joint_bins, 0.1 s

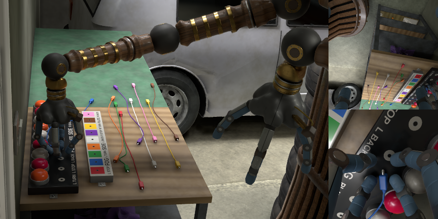R joints 17 66 -72 49 65 -87 38, 852 -133 49, -5 7 -100, 99 -16 -6, 36, tips 0 -28 179, 29 0 179, 1 28 178, -30 0 179. L joints 99 97 -84 143 -75 78 102, 395 368 322, 5 -20 -98, 53 83 -15, 195, tips 0 110 179, 110 0 179, 0 -110 179, -110 0 179. Torso joints 452. Base. Camera 892 1336 885, -23 -88 -42, -97 21 10

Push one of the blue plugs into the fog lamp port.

127 128 128 126 128 129 127 36 128 129 128 127 128 128 128 128 128 129 128 128 128 128 128 128 128 128 128 255 128 128 128 128 128 128 128 128 128 128 128 128 128 128 128 128
